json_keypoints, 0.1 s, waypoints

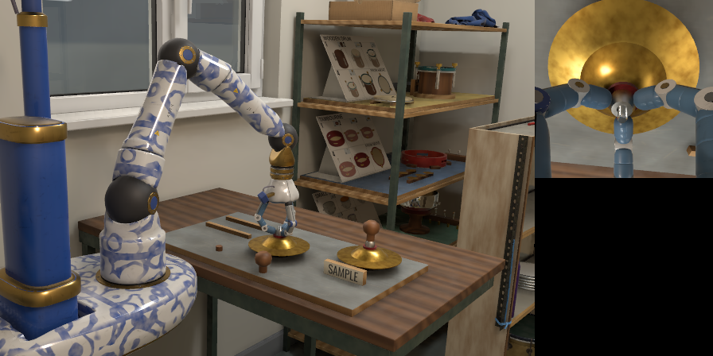R 464 -83 934, 0 -1 -100, 36 93 -1, 22, tips 0 -21 132, 16 9 132, -15 8 132. Base. Camera -712 -1019 1433, 75 62 -23, 65 -76 3
{"arm": {"points": [464.4, -82.1, 1053.8, 456.6, -102.7, 934.0, 471.4, -63.8, 933.6], "thumb": [0.0, -20.9, 132.3], "index": [16.3, 8.9, 132.5], "middle": [-14.7, 8.1, 132.4]}, "base": [0.0, 0.0, 0.000]}

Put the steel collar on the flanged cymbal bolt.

{"arm": {"points": [464.4, -82.1, 1053.9, 455.7, -105.0, 934.1, 472.2, -61.5, 933.7], "thumb": [0.0, -22.0, 131.6], "index": [18.4, 9.8, 132.6], "middle": [-18.3, 10.4, 132.3]}}
